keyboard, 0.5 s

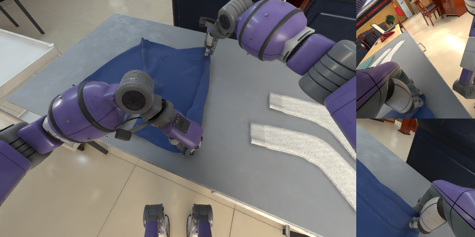R 120 385 552, -14 99 1, 6 0 100, 0, tips 13 38 124, 22 49 125, 3 48 126, -12 47 122. L 23 403 129, 6 100 -3, -94 7 35, 0, tips 18 -41 123, 22 -53 127, 4 -48 124, -12 -47 121. Base. Head 0 60. Camera 1190, 0 87 50, 100 0 0

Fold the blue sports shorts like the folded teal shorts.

R> a8 r13 w2 L> a10 r34 w4
